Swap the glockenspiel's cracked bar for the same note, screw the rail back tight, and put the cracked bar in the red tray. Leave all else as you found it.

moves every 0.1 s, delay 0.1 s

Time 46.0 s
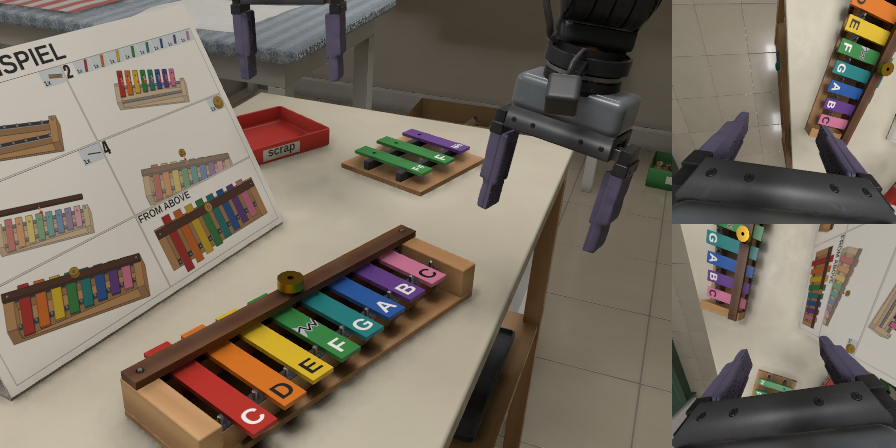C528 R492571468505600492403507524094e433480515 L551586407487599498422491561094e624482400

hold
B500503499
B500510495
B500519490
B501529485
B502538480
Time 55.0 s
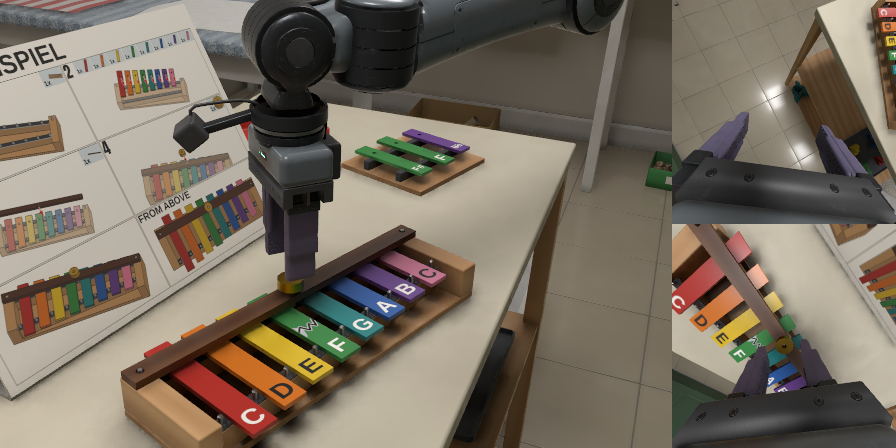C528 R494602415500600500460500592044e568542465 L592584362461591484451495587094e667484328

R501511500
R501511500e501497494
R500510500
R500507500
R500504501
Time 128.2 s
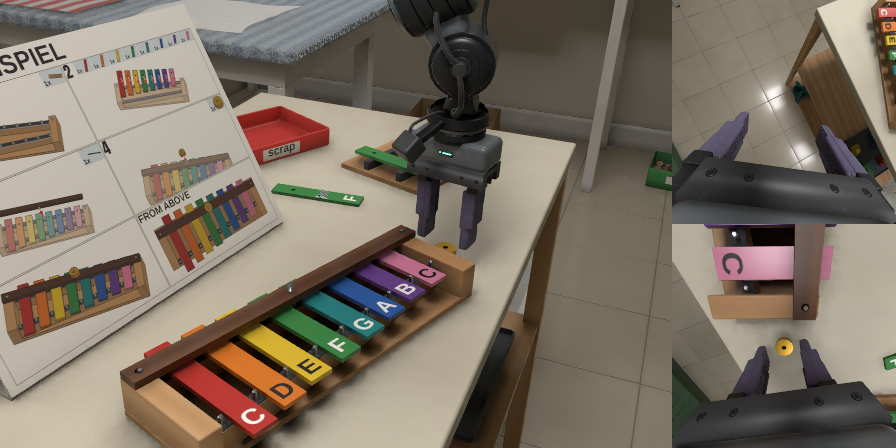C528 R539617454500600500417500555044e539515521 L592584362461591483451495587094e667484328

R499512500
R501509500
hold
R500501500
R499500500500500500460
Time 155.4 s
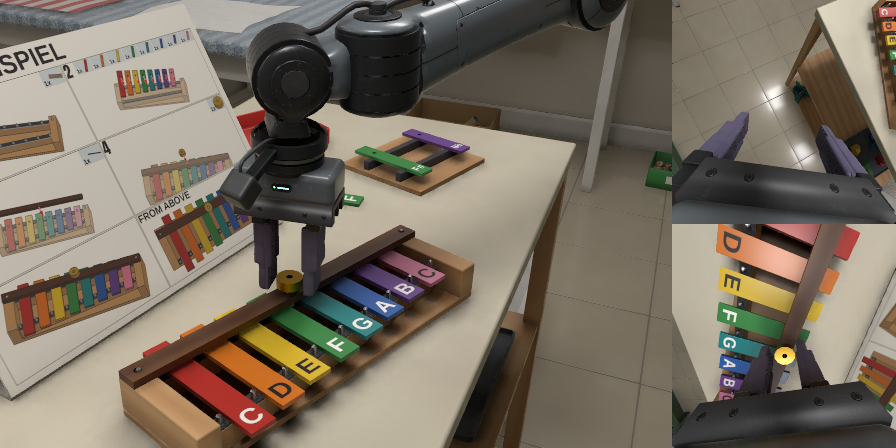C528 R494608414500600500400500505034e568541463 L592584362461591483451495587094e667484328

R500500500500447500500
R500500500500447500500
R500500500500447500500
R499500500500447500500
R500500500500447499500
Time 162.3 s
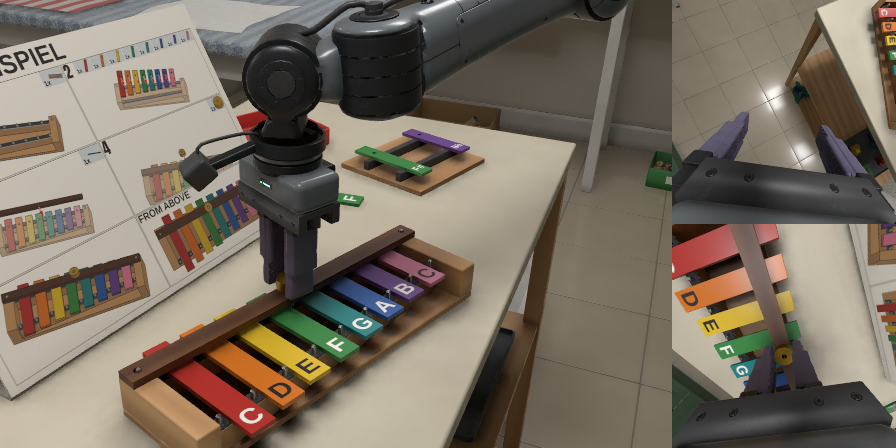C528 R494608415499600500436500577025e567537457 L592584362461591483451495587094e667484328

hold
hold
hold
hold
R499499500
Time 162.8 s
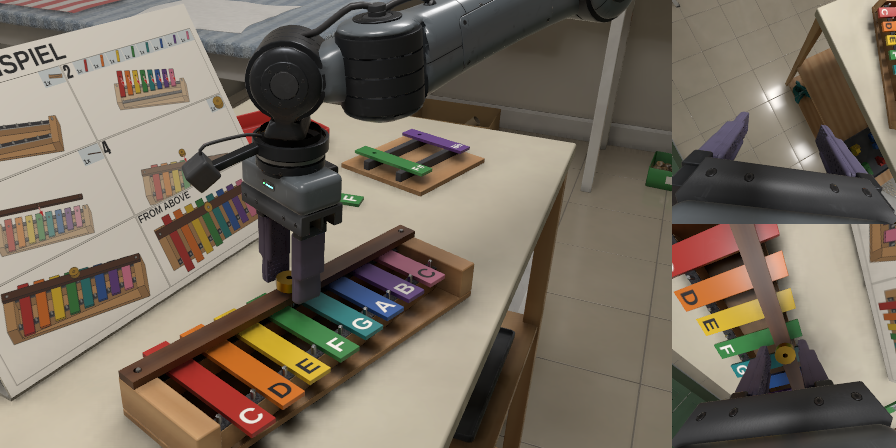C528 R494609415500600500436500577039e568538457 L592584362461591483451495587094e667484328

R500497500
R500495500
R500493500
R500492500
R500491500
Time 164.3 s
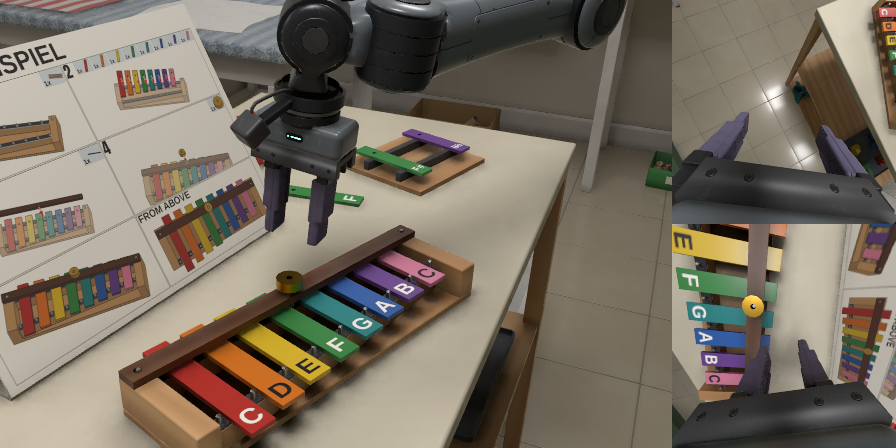C528 R495603435489599504407489534039e573549477 L592584362461591483451495587094e667484328

R501501561510456506500
R501502561512456506500
R501505561513456505500
R502509561514456505500
R502513558515459504500
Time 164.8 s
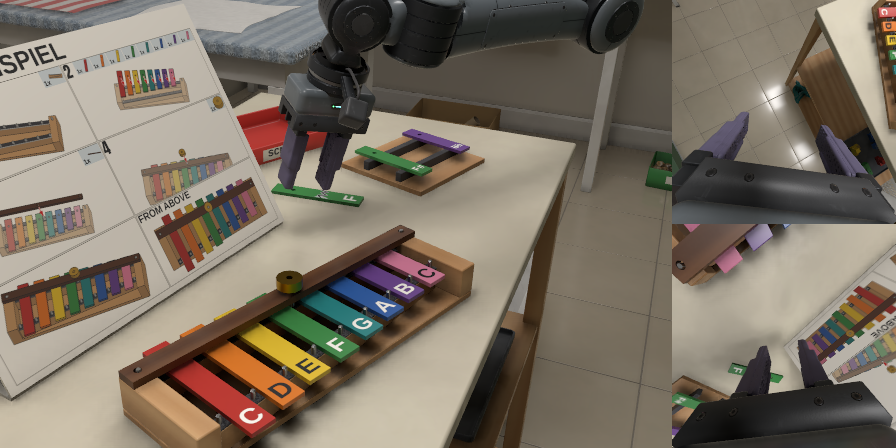C528 R496604472472595509420482443039e592557507 L592584362461591483451495587094e667484328

R502516554516462504500e525498536
R500517546514468503500e519495534
R501517539511474502500e513494529
R501513527508482501500e508495522
R501509517506489501500e504496515
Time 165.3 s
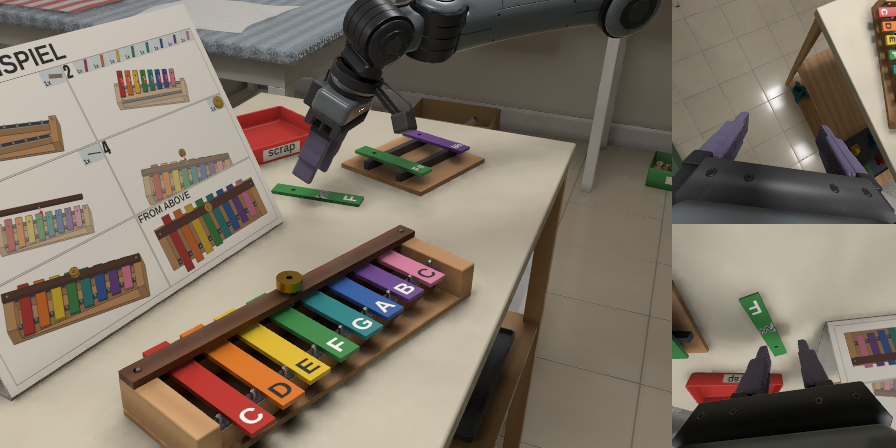C528 R497613496461591513463498407039e602555523 L592584362461591483451495587094e667484328

R500505508503494501500e502497508
hold
hold
R500500500
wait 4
R500505500
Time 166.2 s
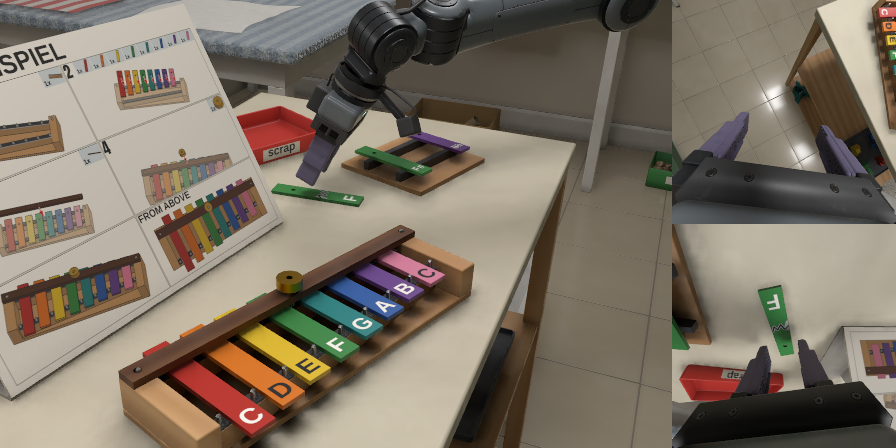C528 R497614498460591513468500405039e602554525 L592584362461591483451495587094e667484328

R499510501
R499512501
R500512501
R500511500
R500508499
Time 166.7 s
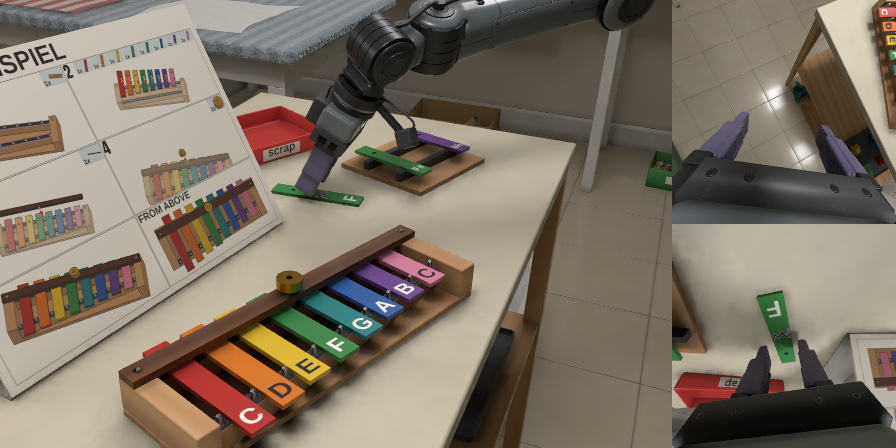C528 R497620498460591513468500405039e601554525 L592584362461591483451495587094e667484328

R500504499
hold
hold
R500500501500500500461
hold
hold
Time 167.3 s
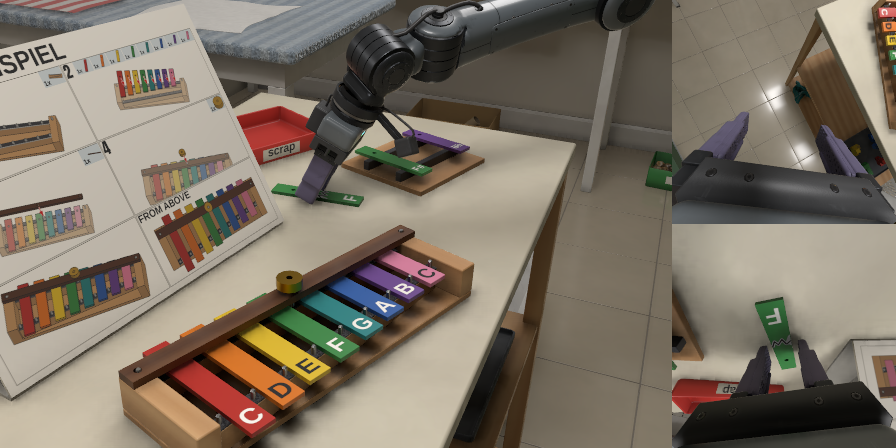C528 R497621498460591513468500405039e601554525 L592584362461591483451495587094e667484328

hold
hold
hold
hold
hold
R500498500
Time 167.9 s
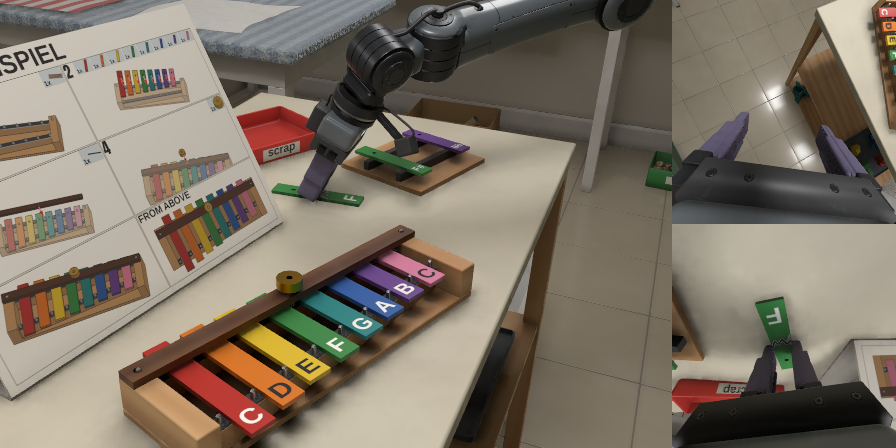C528 R497621498460591513468500405025e601554525 L592584362461591483451495587094e667484328

R500496500
R500492500
R500487501
R497483504500499500500
R494482509501498500500
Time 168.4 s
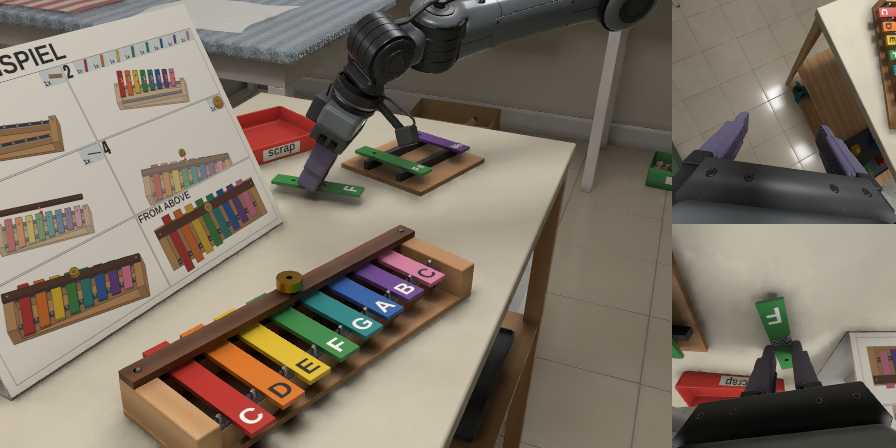C528 R497616499460591513469500405025e602554525 L592584362461591483451495587094e667484328

R489483517500496500500
R485486525500495499500
R480490533500494499500
R476493541500493500500
R473496546500492500500
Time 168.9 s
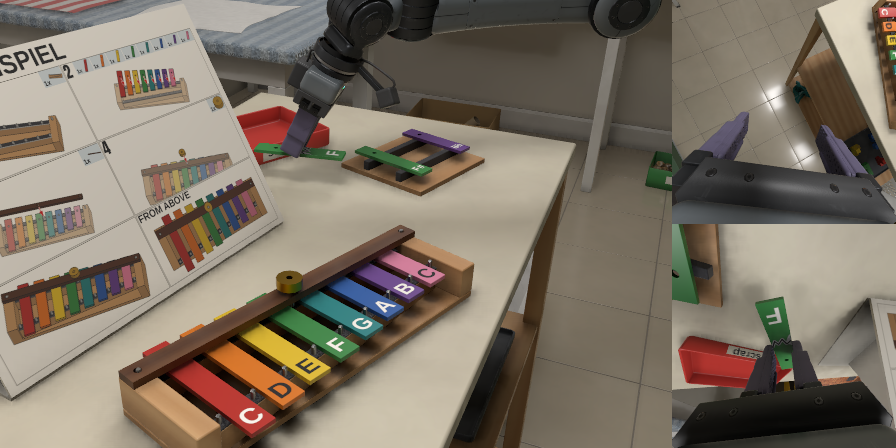C528 R489609512460591510477500403025e601555520 L592584362461591483451495587094e667484328

R472498548500491500500e471493508
R472499546500491501500
R475499542500492501500
R480499533500494500500
R485499525501495500500
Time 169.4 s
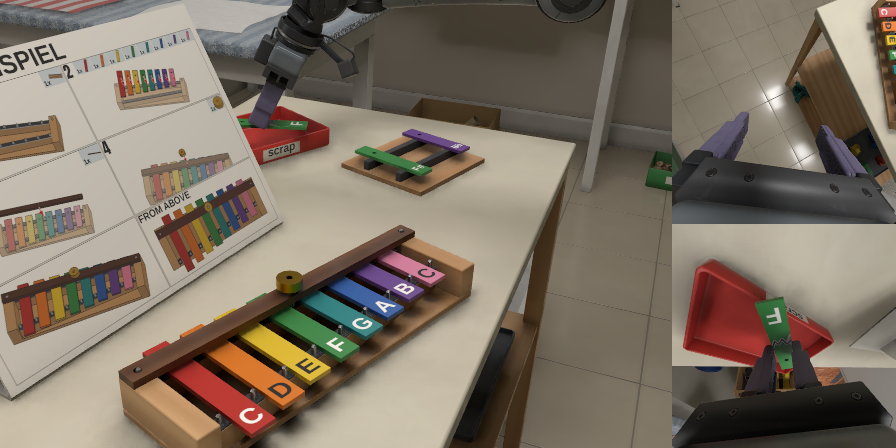C528 R474609537458591502494500400025e583550526 L592584362461591483451495587094e667484328

R490500518
R494500511500498500500
R498500505
R499499501
hold
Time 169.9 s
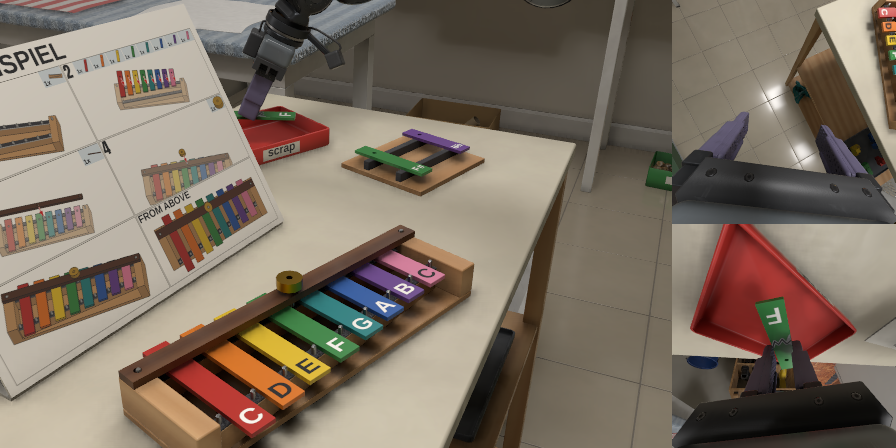C528 R471609543458591501498500400025e579547528 L592584362461591483451495587094e667484328

hold
R500500500
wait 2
R500503500
R500506500
R500512500500501500500
R500517500
R501519500
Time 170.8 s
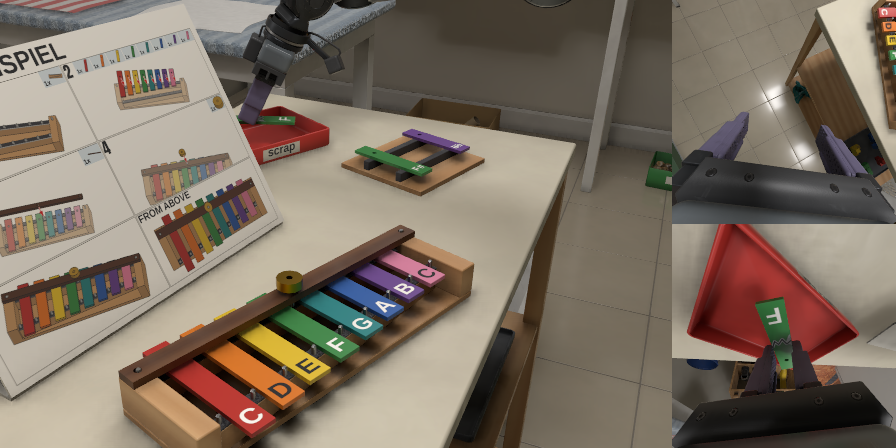C528 R471612543458591501497500400025e579547529 L592584362461591483451495587094e667484328

R500518500
R500513500
R500508500500500501513
R500504500
hold
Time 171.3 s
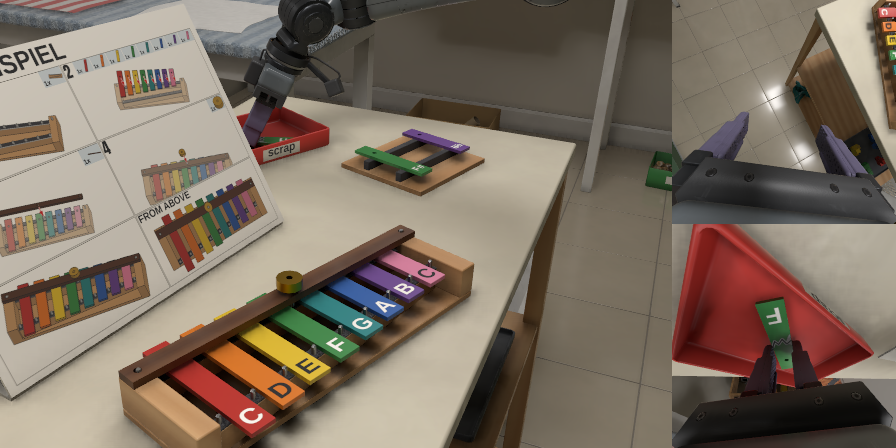C528 R472620543457591501497500400025e578547529 L592584362461591483451495587094e667484328

hold
hold
hold
hold
hold
R500492500500500500522
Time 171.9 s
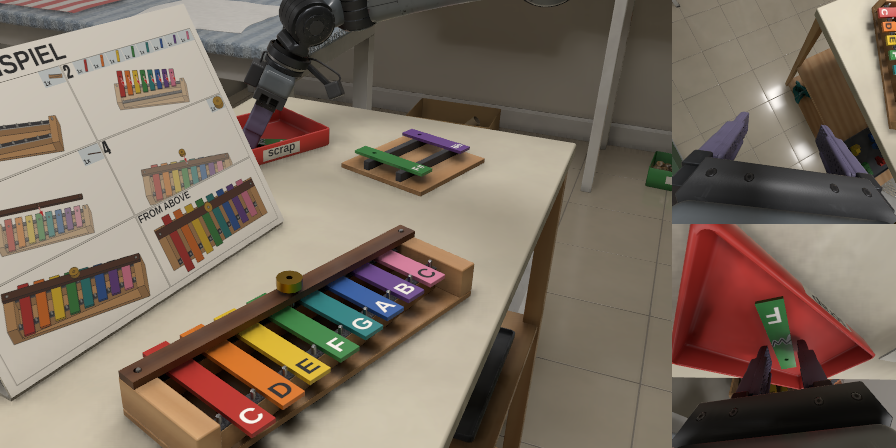C528 R471620543457590501497500400038e578547529 L592584362461591483451495587094e667484328

R500484500
R500481500
R500480500
R500476500
R500473500
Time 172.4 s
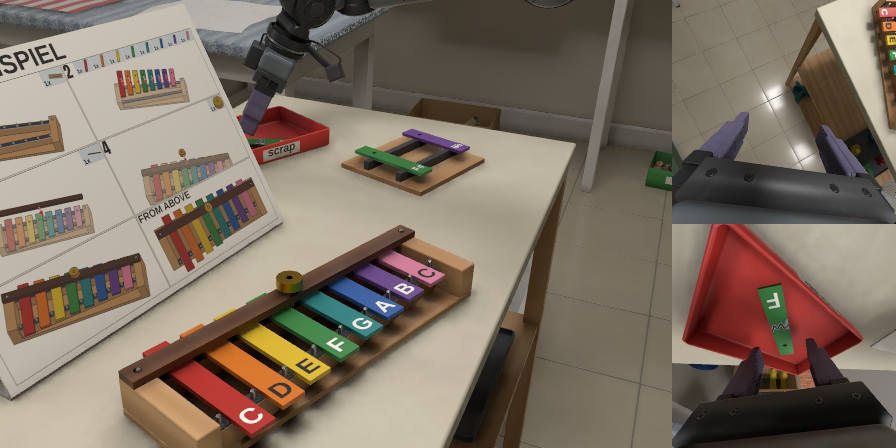C528 R471611543457590501497500400060e580548528 L592584362461591483451495587094e667484328

R500478500
R500487500
R500494500
hold
hold
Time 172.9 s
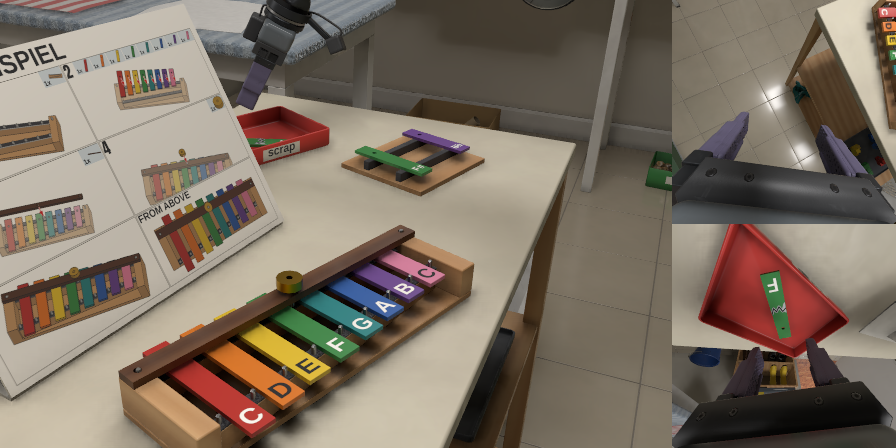C528 R471602543457590501497500400060e579548527 L592584362461591483451495587094e667484328

hold
hold
hold
hold
hold
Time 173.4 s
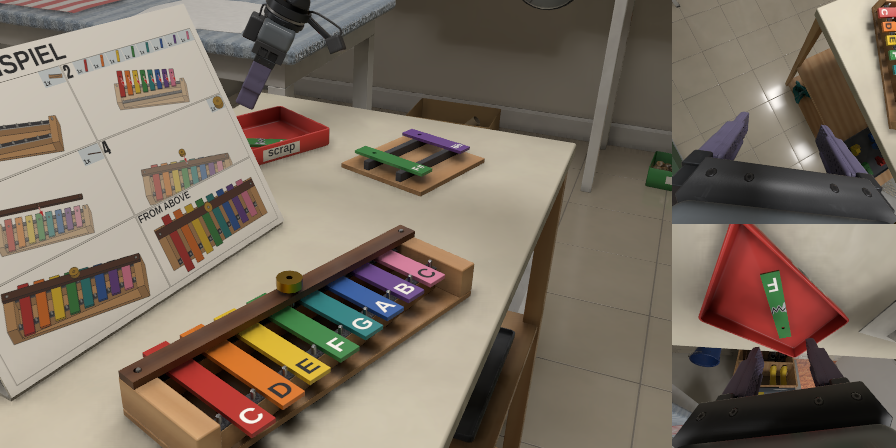C528 R471603543457590501497500400060e579548527 L592584362461591483451495587094e667484328

hold
hold
hold
hold
hold
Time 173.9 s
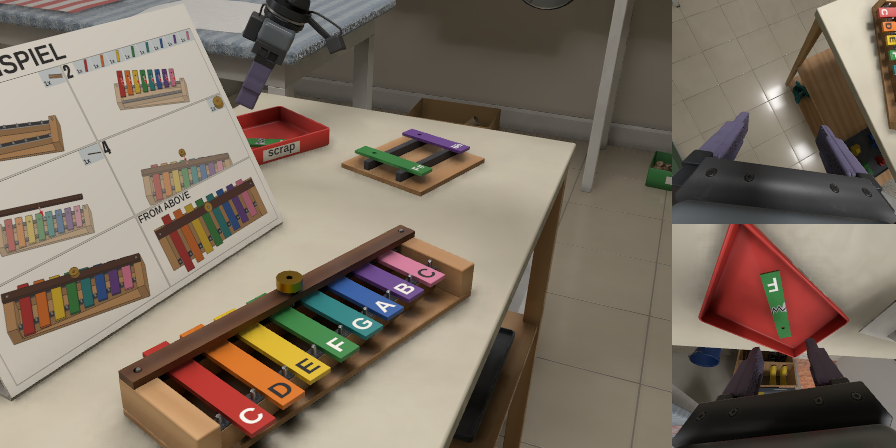C528 R471603543457590501497500400060e579548527 L592584362461591483451495587094e667484328

done
